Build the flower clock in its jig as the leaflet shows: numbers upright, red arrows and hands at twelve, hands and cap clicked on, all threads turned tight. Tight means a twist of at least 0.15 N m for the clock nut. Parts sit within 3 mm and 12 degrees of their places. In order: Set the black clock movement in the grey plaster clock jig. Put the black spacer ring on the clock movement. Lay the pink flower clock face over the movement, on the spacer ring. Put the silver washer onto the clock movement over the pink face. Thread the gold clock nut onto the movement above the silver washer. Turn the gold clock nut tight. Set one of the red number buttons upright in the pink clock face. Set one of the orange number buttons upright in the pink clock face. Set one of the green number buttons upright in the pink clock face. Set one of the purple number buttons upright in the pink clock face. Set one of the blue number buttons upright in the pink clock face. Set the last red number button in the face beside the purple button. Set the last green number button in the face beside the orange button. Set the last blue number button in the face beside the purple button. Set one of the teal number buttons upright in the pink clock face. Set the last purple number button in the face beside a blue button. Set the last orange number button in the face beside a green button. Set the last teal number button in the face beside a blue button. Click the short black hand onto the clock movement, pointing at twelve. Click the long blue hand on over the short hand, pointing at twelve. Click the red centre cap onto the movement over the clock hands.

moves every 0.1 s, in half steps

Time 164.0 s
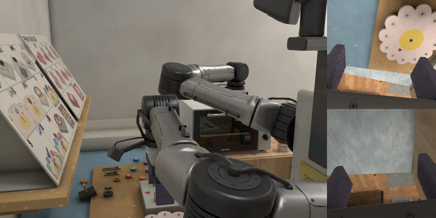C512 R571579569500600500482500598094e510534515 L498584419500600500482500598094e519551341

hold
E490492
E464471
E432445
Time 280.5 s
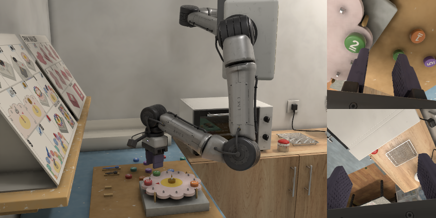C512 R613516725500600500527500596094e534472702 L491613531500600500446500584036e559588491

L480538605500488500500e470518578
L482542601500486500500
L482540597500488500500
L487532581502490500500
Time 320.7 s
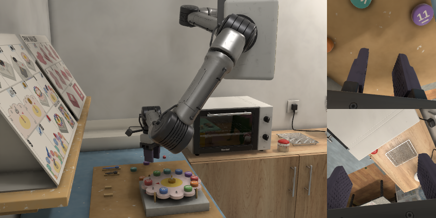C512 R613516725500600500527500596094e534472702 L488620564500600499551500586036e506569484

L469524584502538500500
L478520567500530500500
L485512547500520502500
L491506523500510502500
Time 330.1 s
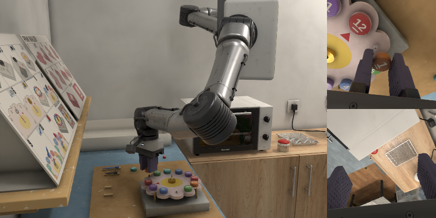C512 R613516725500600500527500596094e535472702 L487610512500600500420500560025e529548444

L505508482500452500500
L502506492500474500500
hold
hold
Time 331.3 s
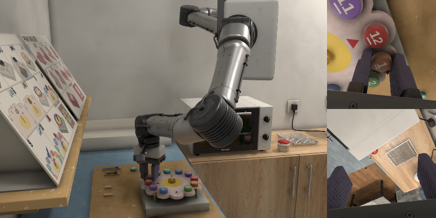C512 R613516725500600500527500596094e534472702 L488616510500600500408500540033e532550444

hold
hold
hold
L498484508
L493470520500504500500
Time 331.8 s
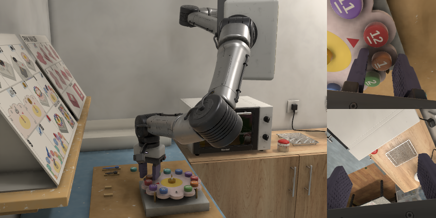C512 R613516725500600500527500596094e534472702 L488615511500600500408500540036e532550444

L483476549500512500500
L476494577500518500500
L473510592500520500500
L471518592500522500500
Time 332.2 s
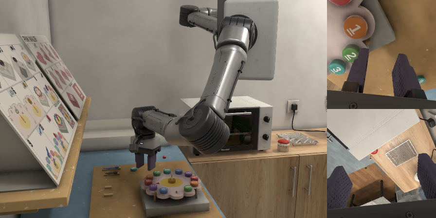C512 R613516725500600500527500596094e534472702 L483613525500600500414500551036e525559455

L471524590500522500500
L471526590500522500500
L471528590500522500500
L471528588500520500500e459526583
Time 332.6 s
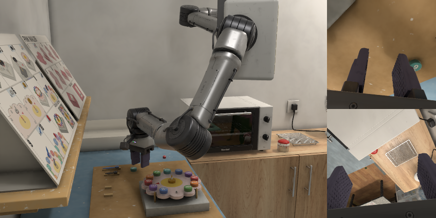C512 R613516725500600500527500596094e534472702 L478617542500600500422500563036e517569473

L473528586500520500500e461518580
L475526582500520500500
L480522567500516500500
L487514547500510502500
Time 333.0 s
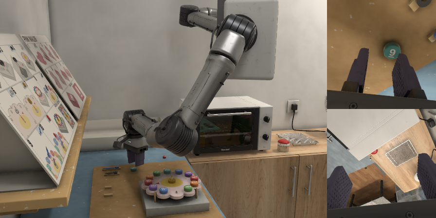C512 R613516725500600500527500596094e534472702 L472623561501600500433501574036e509573490

L493506522
L498502504502502500500
hold
L500500498500500500500
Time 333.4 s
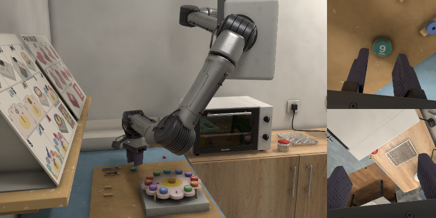C512 R613516725500600500527500596094e534472702 L470625565500600500435500576036e508573493

L500504500
L496522496
L491538490500500500480
L494530492
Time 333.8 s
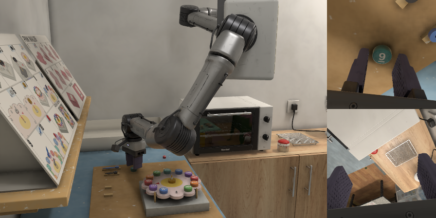C512 R613516725500600500527500596094e534472702 L469629564500600500435500576036e509574493

L496512498
L498502500
hold
hold
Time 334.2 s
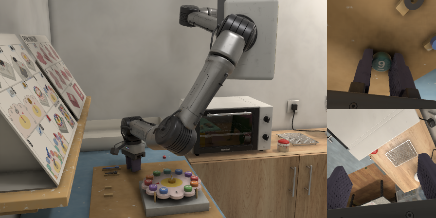C512 R613516725500600500527500596094e534472702 L469631564500600500435500576025e509574493

hold
hold
hold
L507482486500502500500
L516464467500506500500
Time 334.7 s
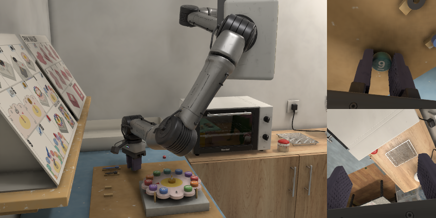C512 R613516725500600500527500596094e535472702 L470628562500600500436500577025e510574492

L529456440500512500500
L541456419500516500500
L547456409500518498500e520458399
L547456409500520498500e520448401
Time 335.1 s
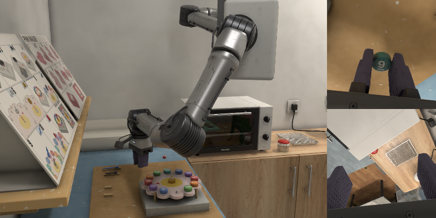C512 R613516725500600500527500596094e534472702 L478620547500600500444500583025e513567473

L545456411500520500500e524442402
L547458409500518500500
L549464407500518498500
L549472405500520498500
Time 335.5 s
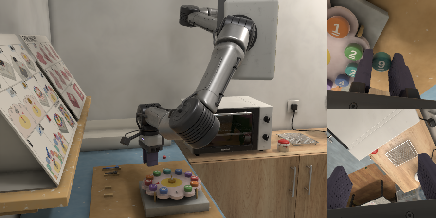C512 R613516725500600500527500596094e535472702 L489610524500600501459499591025e520553452

L549478405498520500500
L548482403498520500500
L548486403500520500500
L548494403500520498500
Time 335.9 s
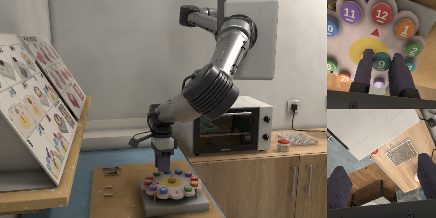C512 R613516725500600500527500596094e535472702 L499606506499600500472500596025e527530435

L548508403500520498500
L547518409500518500500
L538524430500514500500
L523524455500510500500
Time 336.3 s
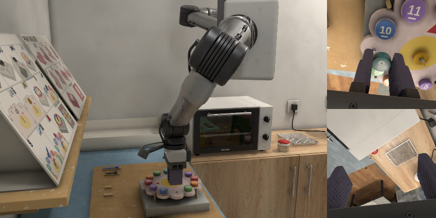C512 R613516725500600500527500596094e535472702 L508609487500600500485500599025e530510429

L511516479
hold
L500500500500500500500
hold
L498502500
L498510500500502500500
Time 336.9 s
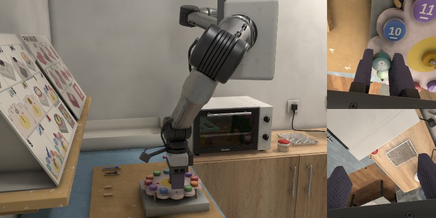C512 R613516725500600500527500596094e535472702 L510612484500600500487500599025e530509429

L500518500
L500520500
L500518500500500500511
L500512500
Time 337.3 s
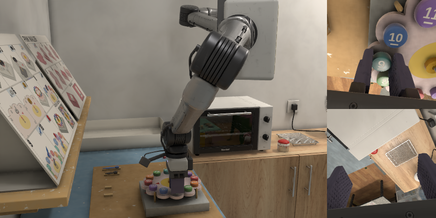C512 R613516725500600500527500596094e534472702 L510616484500600500488500599025e531513429

hold
hold
hold
hold
L494480508
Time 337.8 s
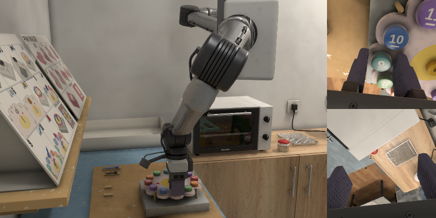C512 R613516725500600500527500596094e534472702 L510616484500600500488500599036e531513429

L483460521500500500492
L460458544
L444470567500498500500
L437486584
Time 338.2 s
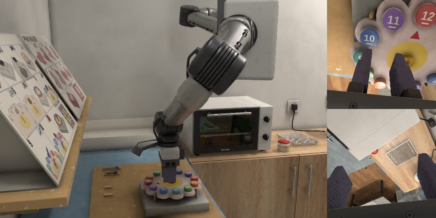C512 R613516725500600500527500596094e534472702 L502608493500600500487500599028e529517431

L433500586500498500500
L431512584500498500500e467606554
L433516584500498500500
L433520584500498500500
